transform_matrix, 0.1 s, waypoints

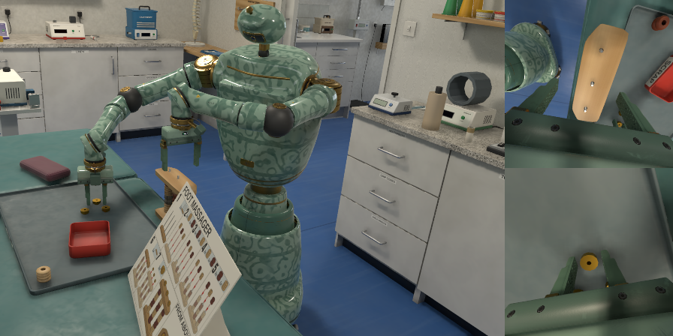R 576 -323 714, -1 -2 -100, -76 65 0, 40. L 491 -30 906, 0 1 -100, 92 -40 0, 95. Base. Camera 1546 873 1463, -79 -48 -37, -55 83 8
right matrix: -0.647 -0.763 -0.008 0.576 -0.763 0.647 -0.015 -0.323 0.017 -0.004 -1.000 0.714; gripper: 0.040
left matrix: 0.397 0.918 -0.002 0.491 0.918 -0.397 0.005 -0.030 0.004 -0.004 -1.000 0.906; gripper: 0.095
base: 0.000 0.000 0.000

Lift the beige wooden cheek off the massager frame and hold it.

right matrix: -0.635 -0.773 -0.007 0.576 -0.773 0.635 -0.015 -0.324 0.016 -0.004 -1.000 0.714
left matrix: 0.389 0.921 -0.004 0.493 0.921 -0.389 -0.001 -0.032 -0.003 -0.004 -1.000 0.902
